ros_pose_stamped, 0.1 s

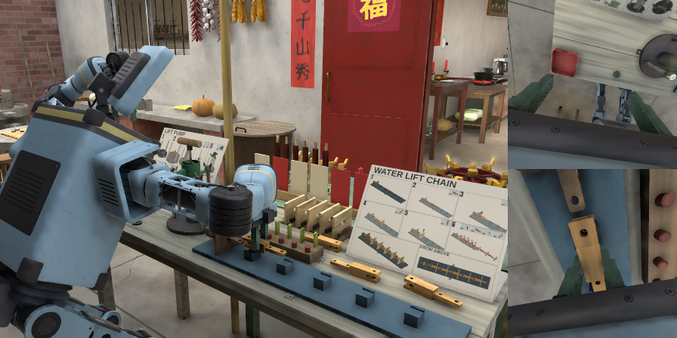R 345 -441 59, 0 0 -100, 100 0 0, 27. L 388 270 368, 0 0 -100, 0 -100 0, 110. Base. Camera -575 -1212 648, 73 62 -29, 65 -76 -2
right_pose: {position: {x: 0.3450, y: -0.4408, z: 0.0593}, orientation: {x: 0.706, y: 0.708, z: 0.001, w: 0.000}}
right_gripper: {position: 0.0269}
left_pose: {position: {x: 0.3883, y: 0.2700, z: 0.3679}, orientation: {x: 1.000, y: 0.000, z: 0.000, w: 0.000}}
left_gripper: {position: 0.1100}
base: {forward: 0.0000, left: 0.0000, turn_left: 0.000}

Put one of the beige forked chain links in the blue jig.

right_pose: {position: {x: 0.3427, y: -0.4374, z: 0.0493}, orientation: {x: 0.707, y: 0.707, z: 0.001, w: -0.002}}
right_gripper: {position: 0.0000}
left_pose: {position: {x: 0.3892, y: 0.2702, z: 0.3678}, orientation: {x: 1.000, y: 0.000, z: 0.000, w: 0.000}}
base: {forward: 0.0001, left: 0.0000, turn_left: 0.000}
